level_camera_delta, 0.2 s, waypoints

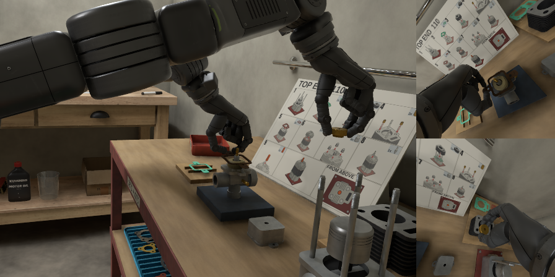R 232 116 643, 0 100 0, 100 0 10, 20, tips 15 28 124, 24 62 125, 7 64 125, -10 43 55, -22 42 51. L 60 223 820, 0 100 0, -94 0 -35, 4, tips 18 -33 106, 18 -59 109, 6 -45 63, -10 -42 57, -22 -42 51. Base. Camera 329, 1 22 97, 100 -6 0

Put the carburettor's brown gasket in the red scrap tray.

R500500500500500500485t502515496i499493497m499493497r500500500l500500500 L500470501500500500496t500496498i501505497m500500500r500499499l501500500 B500500500
